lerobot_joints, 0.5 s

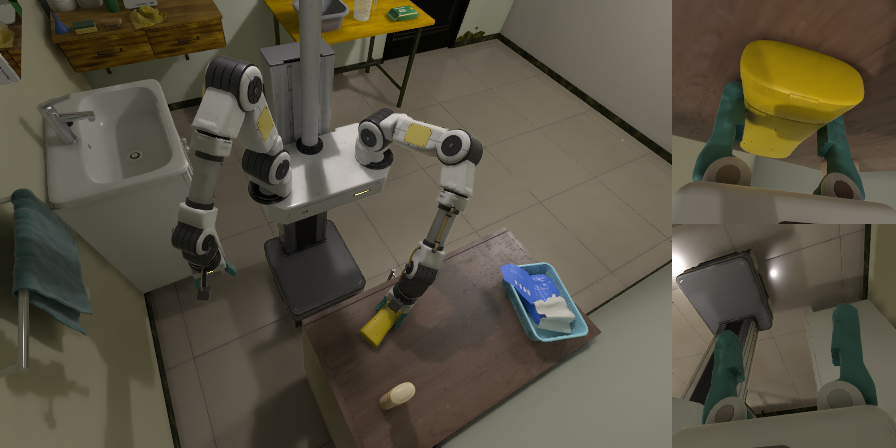R joints 56 6 10 131 -1 44 -46, 269 -400 957, 0 0 -100, 0 -100 0, 72. L joints 21 61 43 96 143 -25 144, 508 8 816, 14 -38 -91, 93 36 -1, 56. Torso joints 640. Camera 696 -326 1741, -48 30 -83, 43 90 7
{"right_j1.pos": 56.2, "right_j2.pos": 6.0, "right_j3.pos": 9.7, "right_j4.pos": 130.6, "right_j5.pos": -1.4, "right_j6.pos": 43.6, "right_j7.pos": -45.6, "right_grip.pos": 100, "left_j1.pos": 20.7, "left_j2.pos": 61.5, "left_j3.pos": 43.1, "left_j4.pos": 96.4, "left_j5.pos": 143.3, "left_j6.pos": -25.1, "left_j7.pos": 144.1, "left_grip.pos": 77, "t1.pos": 639.7}

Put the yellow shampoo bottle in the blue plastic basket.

{"right_j1.pos": 56.3, "right_j2.pos": 6.0, "right_j3.pos": 9.6, "right_j4.pos": 130.6, "right_j5.pos": -1.4, "right_j6.pos": 43.5, "right_j7.pos": -45.7, "right_grip.pos": 100, "left_j1.pos": 17.7, "left_j2.pos": 59.4, "left_j3.pos": 41.7, "left_j4.pos": 94.7, "left_j5.pos": 143.0, "left_j6.pos": -29.4, "left_j7.pos": 145.8, "left_grip.pos": 60, "t1.pos": 639.8}
